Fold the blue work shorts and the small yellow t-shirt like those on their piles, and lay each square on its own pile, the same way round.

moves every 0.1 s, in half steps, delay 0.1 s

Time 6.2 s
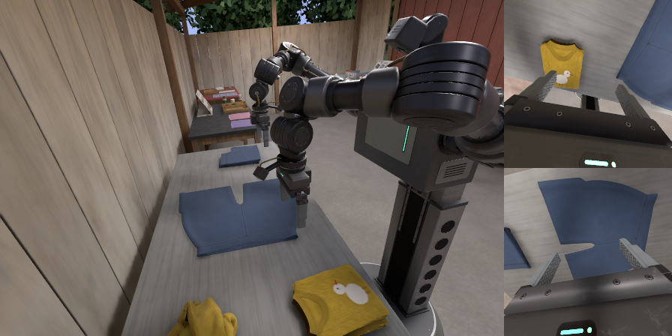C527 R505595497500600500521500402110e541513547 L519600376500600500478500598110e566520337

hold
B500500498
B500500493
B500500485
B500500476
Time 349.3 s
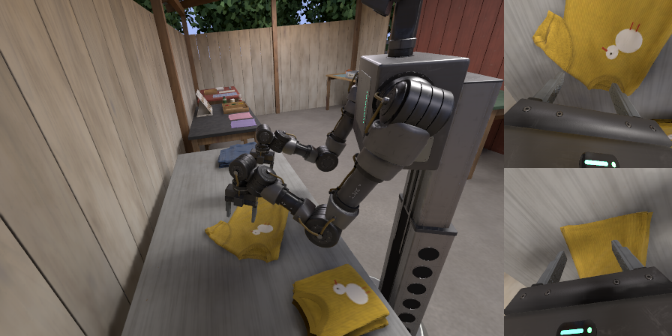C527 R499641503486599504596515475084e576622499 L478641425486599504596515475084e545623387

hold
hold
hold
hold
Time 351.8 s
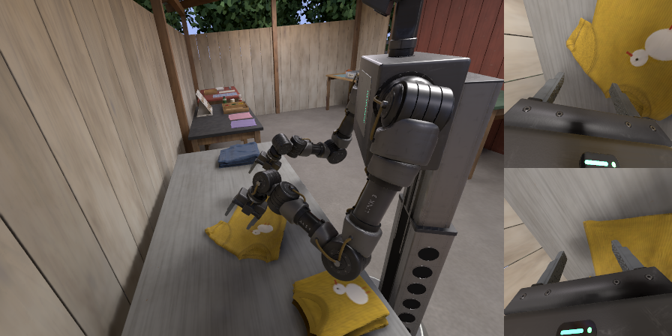C527 R495644504444581516579558479084e593625524 L474643424444582515579558479084e551626360

hold
hold
hold
hold
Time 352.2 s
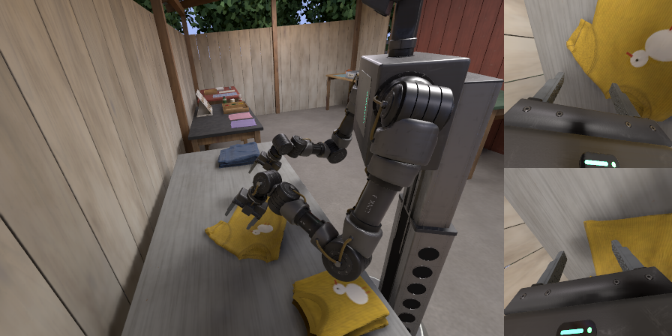C527 R495644504444581515578558479084e594625524 L475644424444582515579558479084e552626360

hold
Le485494493
L500498500
Le481492494
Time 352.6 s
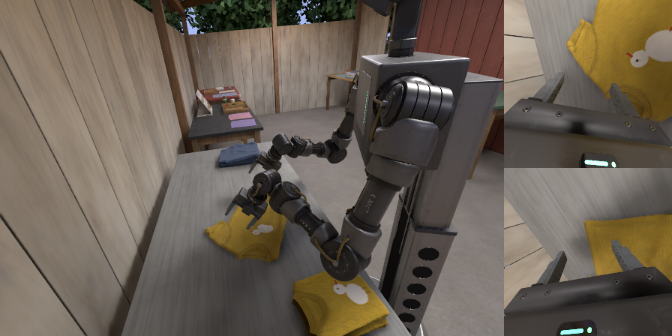C527 R495644504444581515579558479084e594625524 L475644425444582515579558479084e551626360

Le478492497
hold
Le476490503
Le475490507
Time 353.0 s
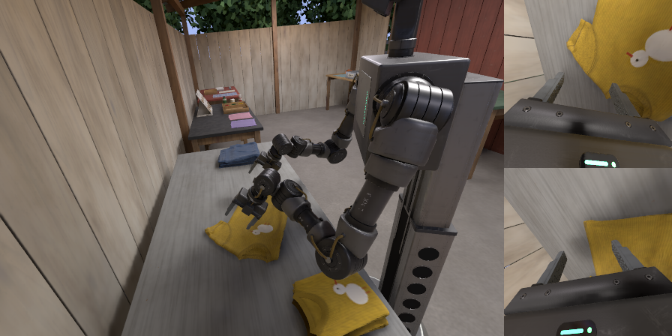C527 R495644504444581515579558479084e594625524 L475644424444582515579558479084e548625360

Le474490509
Le476490509
hold
Le488494505
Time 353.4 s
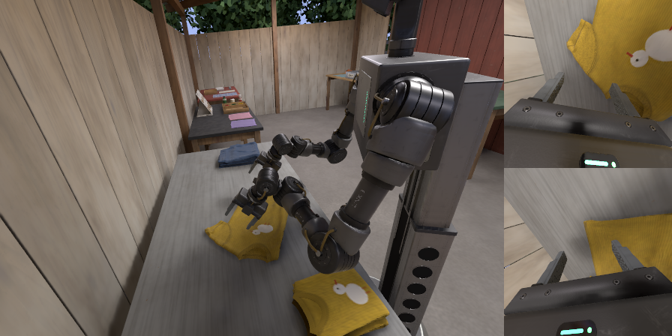C527 R495644504444581515579558479084e594625524 L475643424444581515579558479084e543623362

hold
hold
hold
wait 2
Re499498504
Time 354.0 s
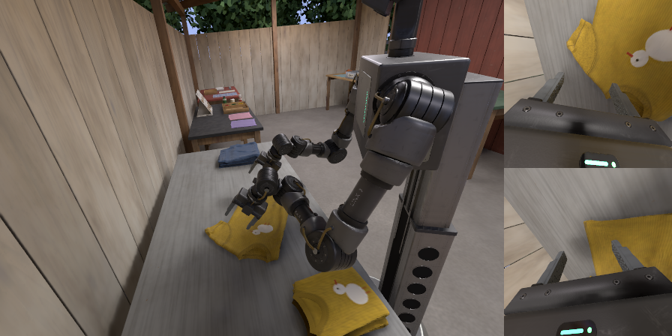C527 R495644504444581515579558479084e594625524 L474644424444582515579558479084e542622362

Re494496505
Re490496505
Re486494506
Re479492506
Re473490506
